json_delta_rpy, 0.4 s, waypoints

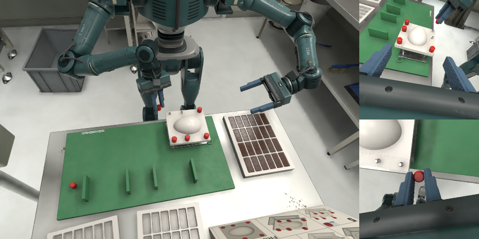R 401 -90 124, 33 13 -93, 38 -93 1, 18. L 461 223 206, 7 -92 -38, -100 -8 2, 90. Base. Camera 887 -112 759, -54 12 -83, 13 99 6

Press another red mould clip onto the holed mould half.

{"right": {"position": {"x": -8.5, "y": 73.0, "z": 3.5}, "rotation": {"roll": 0.4, "pitch": -1.3, "yaw": 9.8}, "grip": 0.00}, "left": {"position": {"x": 0.0, "y": 0.1, "z": 0.0}}}
